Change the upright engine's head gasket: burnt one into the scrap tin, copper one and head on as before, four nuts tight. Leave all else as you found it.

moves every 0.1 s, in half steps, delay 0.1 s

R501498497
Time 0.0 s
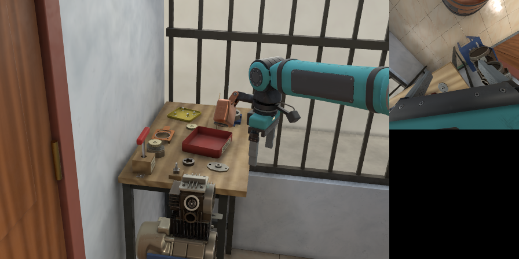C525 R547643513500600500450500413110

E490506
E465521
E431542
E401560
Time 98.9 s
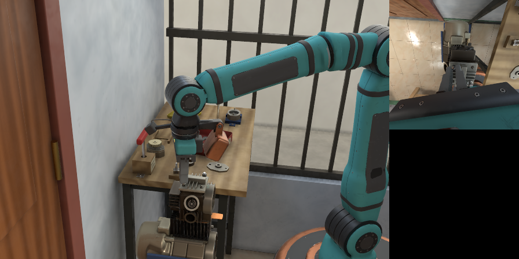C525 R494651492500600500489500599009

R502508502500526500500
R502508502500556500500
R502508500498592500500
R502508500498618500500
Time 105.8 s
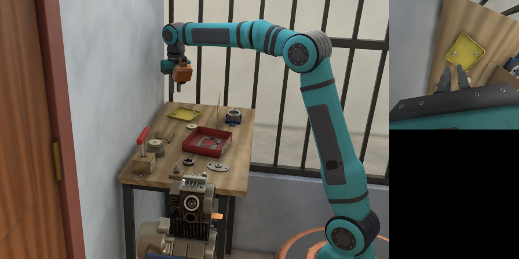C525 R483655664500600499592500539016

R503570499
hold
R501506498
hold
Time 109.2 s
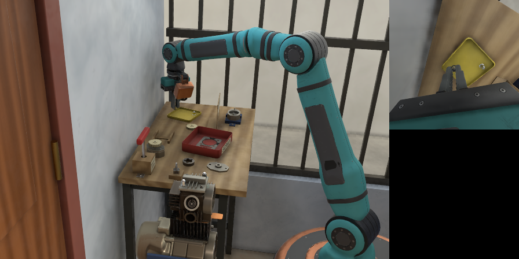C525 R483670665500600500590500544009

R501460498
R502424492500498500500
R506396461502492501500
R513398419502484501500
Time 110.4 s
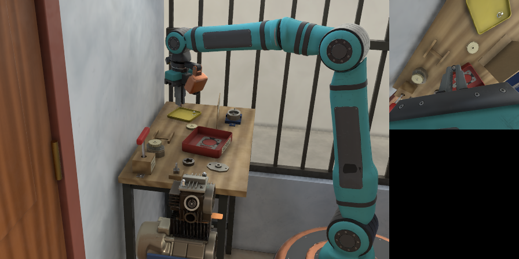C525 R489647613500600501567499574009

R525478328497466500500
R525478329498466501500
R524478328499464498500
R525478329500464500500
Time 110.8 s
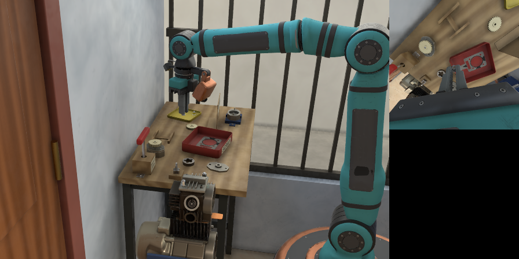C525 R493644585500600501552500586009

R525478328497464499500
R525480329498466501500
R523478328497466499500
R523478329498464501500
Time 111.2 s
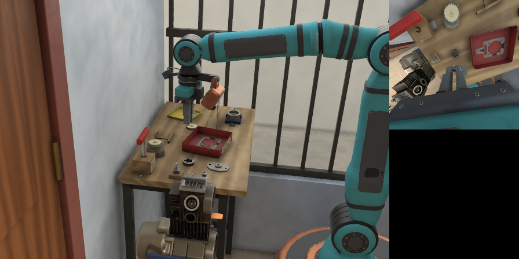C525 R497641557500600501533499594009

R522478329498464501500
R525480330498464501500
R525480330498464499500
R523480329498464498500
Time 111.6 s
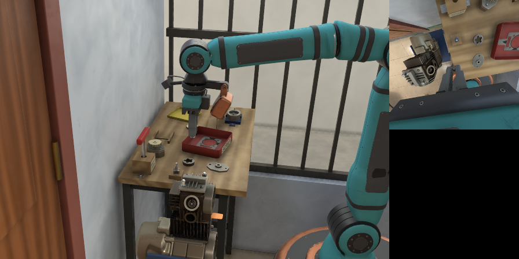C525 R500638532500600501516499599009

R523478327498464500500
R525482330498466500500
R524506343498468500500
R519536364498472500500
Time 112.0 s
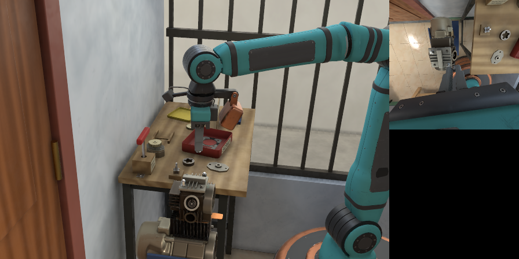C525 R504635504500600501496499600009

R512570409498480500500
R505584452
R502566484
hold
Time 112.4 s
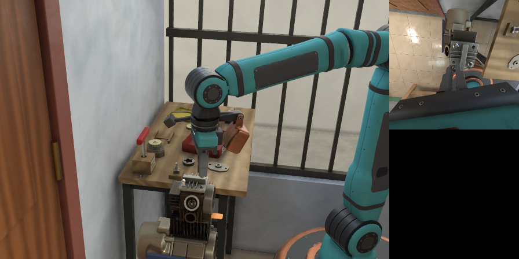C525 R506648489500600500485500599009

R502508500
hold
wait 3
R501498504
hold
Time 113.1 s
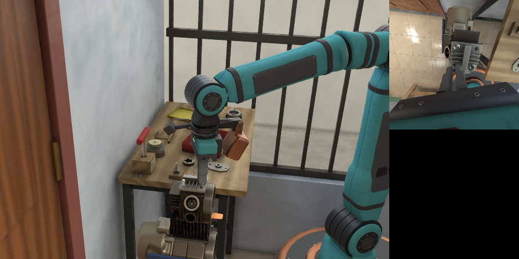C525 R506649489500600500485500599009

hold
R502498502
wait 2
R502504500
R502510500
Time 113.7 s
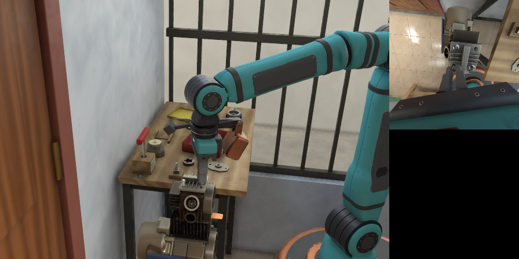C525 R506649490500600500485500599009

R502514500
R502514502
hold
R502508502500504500500
R500508500498528500500
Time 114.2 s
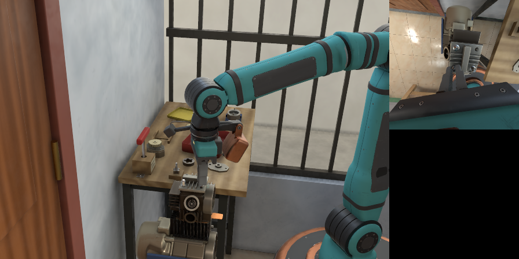C525 R506651490500600500485500599009

R502508500498556500500
R502508500498592500500
R504508500498618500500
R502508500498636500500
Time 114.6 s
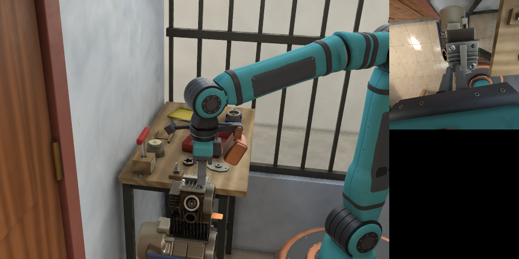C525 R506651490500600500510500599009

R501500502500642500500
R501500502500642500500
R501500502500642500500
R502500501499642502500
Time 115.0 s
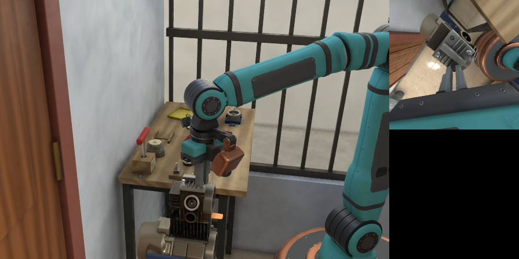C525 R506652490500600500578500563009

R502500501499644502500
R501500502500644500500
R502500502500642500500
R502500502500642500500
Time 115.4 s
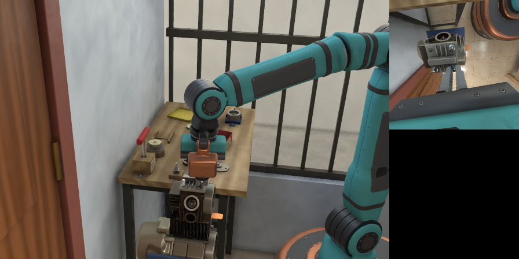C525 R506652490500600500599500486009

R503500501501642502500
R501500502501642502500
R501500501501642501500
R502500501500642500500
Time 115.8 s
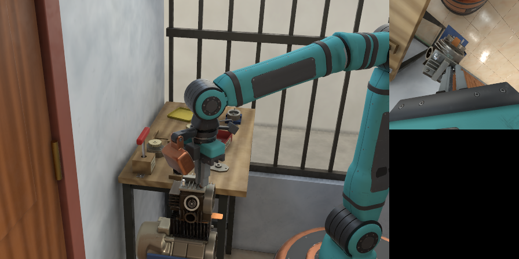C525 R506652490500600500557500418009

R502500501500644500500
R502500502500644500500
R502500502500644500500
R502500502500642500500
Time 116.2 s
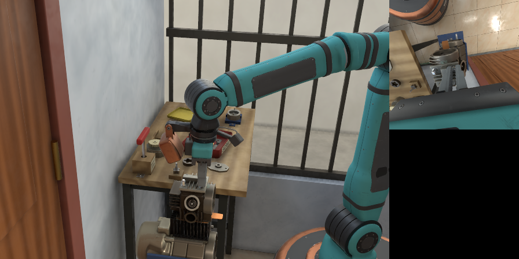C525 R506652490500600500479500402009

R501500502500642500500
R501500502502642499500
R501500501501642499500
R502500501501642498500
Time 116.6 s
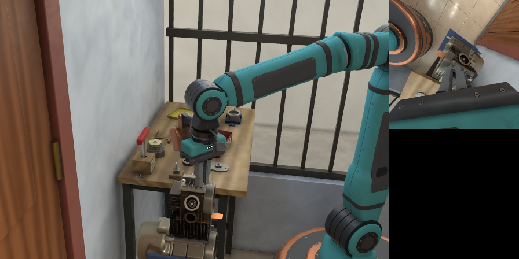C525 R506652490500600500414500448009

R501500503500640500500
R502500502500624500500
R502500502500602500500
R502500501500566500500
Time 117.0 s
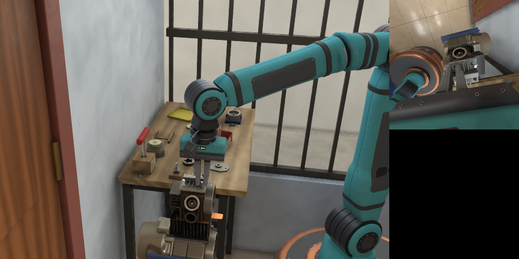C525 R506652490500600500403500525009

hold
R501500502500512500500
hold
hold
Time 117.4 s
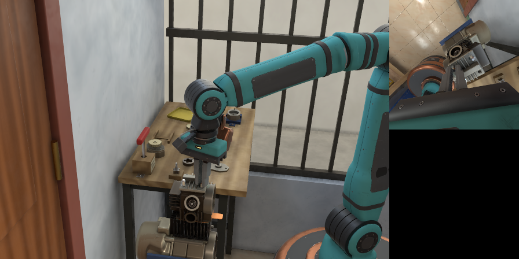C525 R506652490500600500414500552009

hold
R501500502500500500510
R501500502500500500507
hold
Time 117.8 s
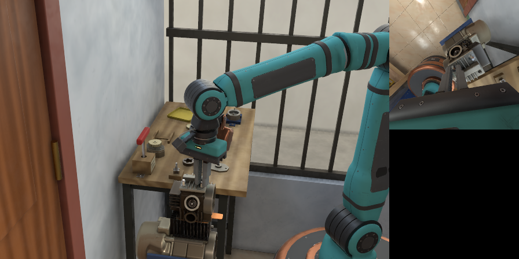C525 R506652490500600500415500552019

hold
R503478505500498500500
R502448511500496500500
R502426541500488500500
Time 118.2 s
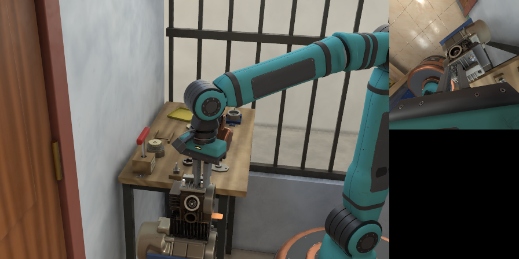C525 R506652490500600500415500552016

R501426583500476500500
R500446627500464500500
R499470652500458500500
R498488662500454500500
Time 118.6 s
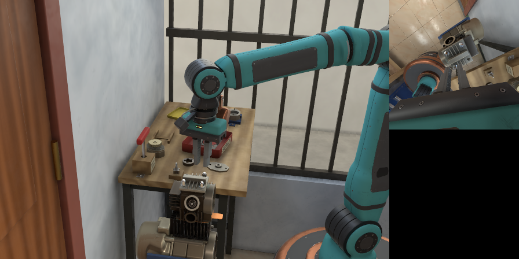C525 R506641501500600500409500542016

R500498665501452502500
R498500666501452502500
R498502667502452501500
R499500666502452500500
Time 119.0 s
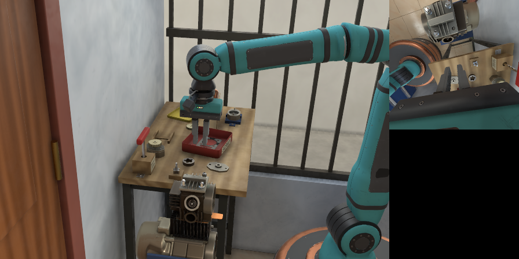C525 R505640527500600499401500516016

R498502667502452500500
R498500666502452500500
R498502668504454500500
R499502667504454500500
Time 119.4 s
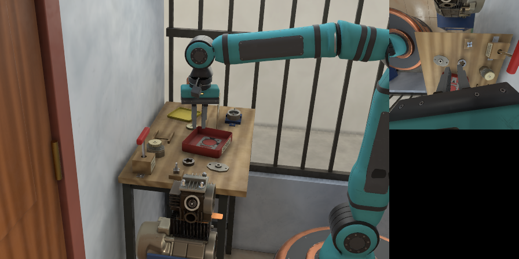C525 R504640558500600499401500485016

R500502667502452500500
R497502666502452500500
R499502666502452501500
R498500665502452501500
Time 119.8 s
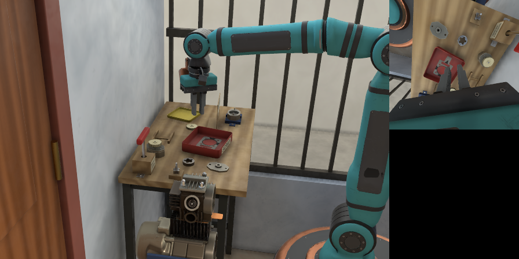C525 R504640586500600499409500459016

R499500666502452501500
R498502667502452501500
R498502668503452499500
R498502666503452500500
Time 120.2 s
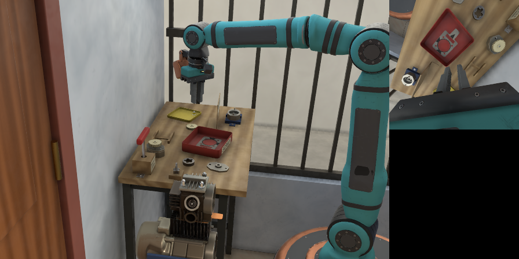C525 R503640610500600499421499439016

R498502664503452500500
R498502664501452501500
R498504664501452502500
R500518659503454500500
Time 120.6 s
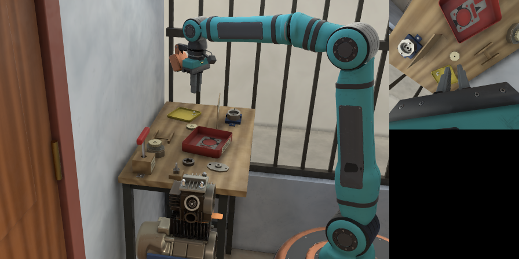C525 R503641637500600499441500419016

R500544646502458499500
R500580618502466499500
R500616581502476499500
R500630543
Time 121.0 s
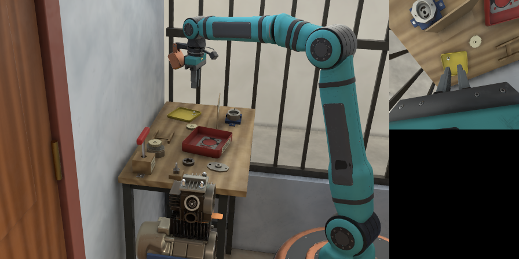C525 R502650664500600499464499407016

R502622516
R503590501
R501552497
hold
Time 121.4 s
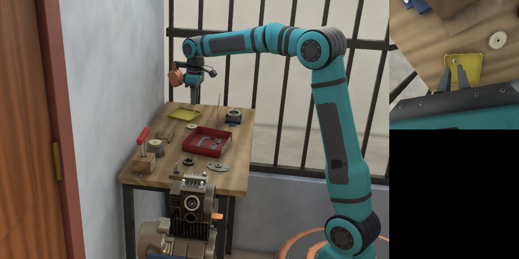C525 R502669668501600500468500405016

hold
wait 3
R503496497
hold
hold
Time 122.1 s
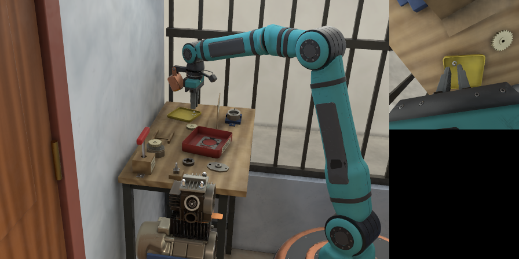C525 R502670668500600500468500405016

R501510497
R501524496
R501536496
R501534497
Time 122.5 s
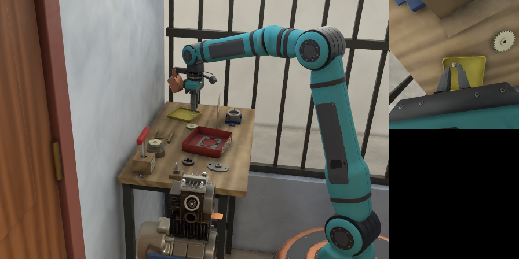C525 R502674667500600500468500405016

R502522499
hold
hold
hold
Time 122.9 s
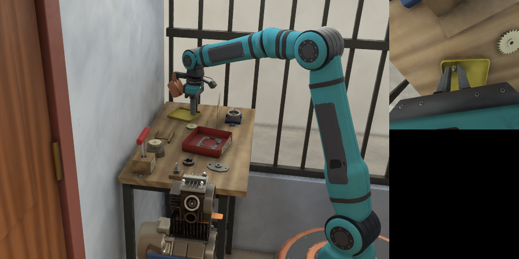C525 R502677667500600500468500405016

R501498497500500500484
hold
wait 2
R502490499
R502478499
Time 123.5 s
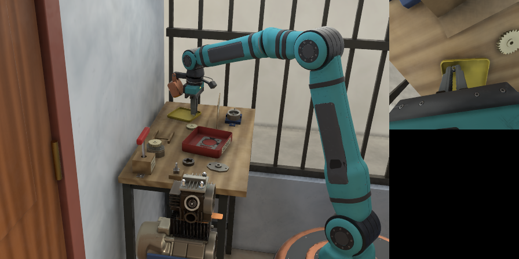C525 R502677667500600500468500405009

R502466499
R501458497
R501464497
R501476497
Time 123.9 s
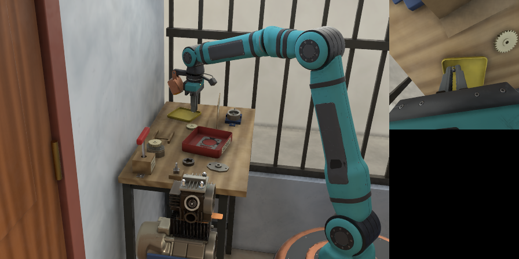C525 R502673667501600500468500405009

hold
hold
hold
R502460493500496500500
R502422480500488500500
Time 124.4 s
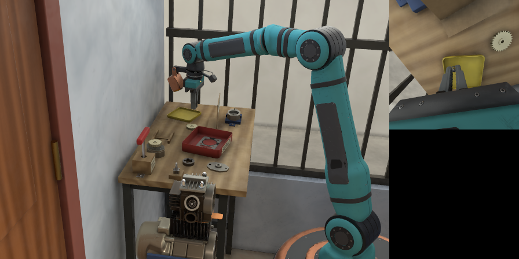C525 R502670667501600500468500405009

R500394445501466502500
R499394404501444502500
R497416366500420500500
R495440345500406500500
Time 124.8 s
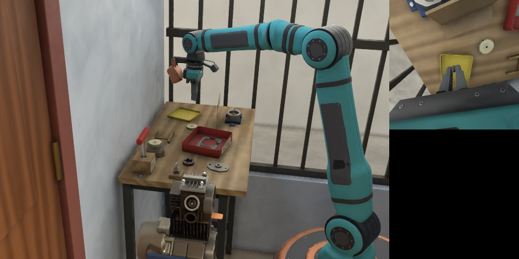C525 R502657660500600500483500401009

R495460334498398500500
R497468329498396500500
R496470328498396500500
R497470328498396499500
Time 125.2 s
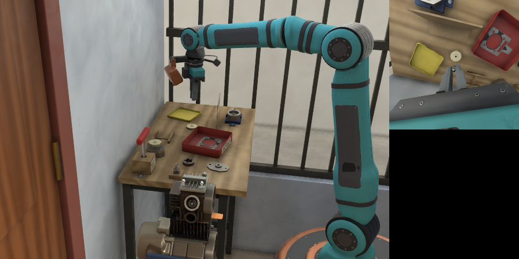C525 R501649634500600501538501407009

R496472327498396499500
R496472326498394499500
R495472327497394500500
R496470326498394501500
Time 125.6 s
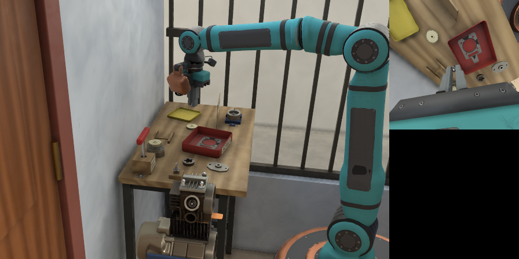C525 R500643602500600501588500452009

R494470327498396501500
R495472325498396501500
R495472327498394500500
R495472326498394500500
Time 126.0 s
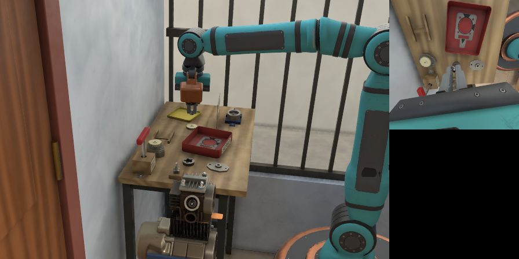C525 R499639577500600501600500503009

R495472326498394500500
R495472327498394499500
R494472327498394499500
R496472328498394499500
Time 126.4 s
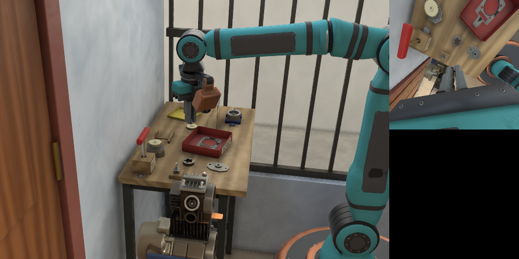C525 R498634545500600501575500566009

R494476326499396499500
R493488330499398498500
R494530348498408501500
R496574375498424501500
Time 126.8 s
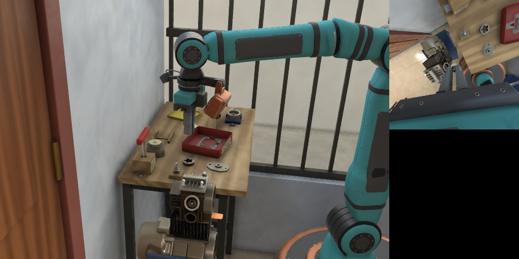C525 R497631517500600501525499597009

R499602419498450500500
R501604458498474500500
R502574486498490500500
hold
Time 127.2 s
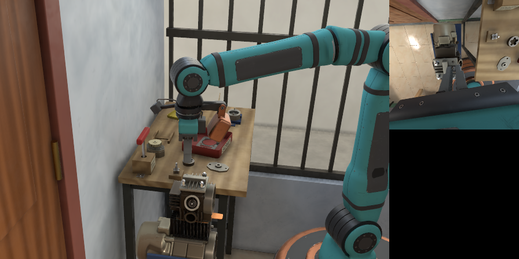C525 R496647504500600500497500600009

hold
hold
hold
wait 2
R500500502
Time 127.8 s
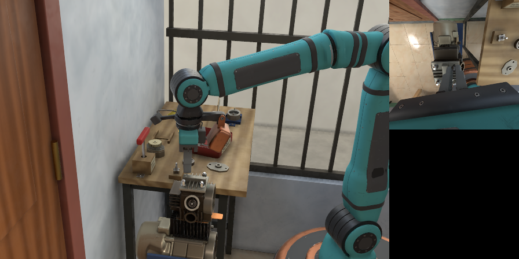C525 R496650503500600500496500600009

hold
hold
R502498502
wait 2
R502504500
R502510500
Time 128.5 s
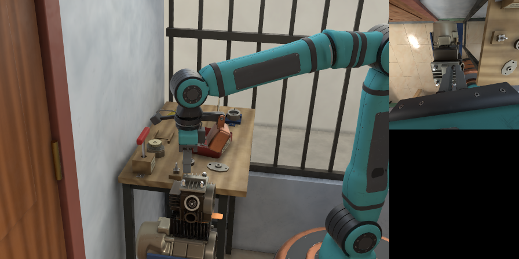C525 R496650504500600500496500600009

R502514500
R502512502
R502508502
R502502502500504500500
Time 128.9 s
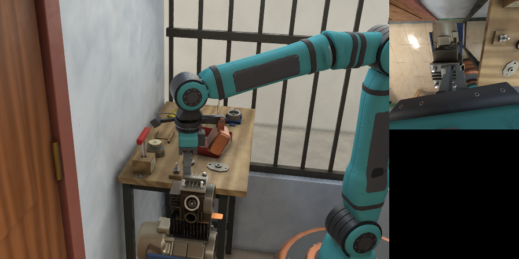C525 R496652504500600500496500600009

R502502500500528500500
R502502500500560500500
R502502500500596500500
R502502502500622500500
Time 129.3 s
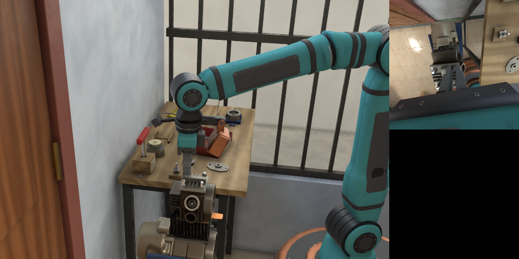C525 R496652504500600500509500600009

R502502501500636500500
R503502501500642500500
R503502500500644500500
R501502501500644500500
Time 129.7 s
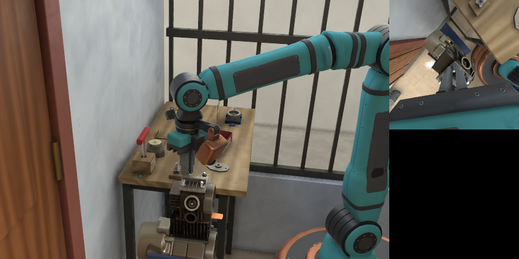C525 R496652504500600500580500560009

R502502501500644500500
R502502501500644500500
R502502500500644500500
R502502502500644500500
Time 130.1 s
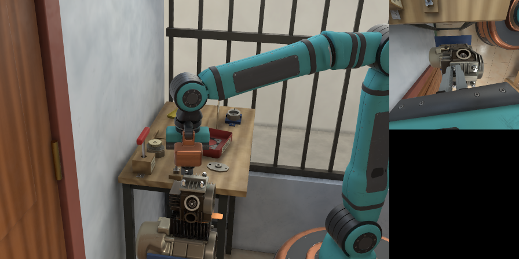C525 R496652504500600500600500493009

R502502501500644500500
R501502502500644500500
R501502502501644502500
R502502501502644501500
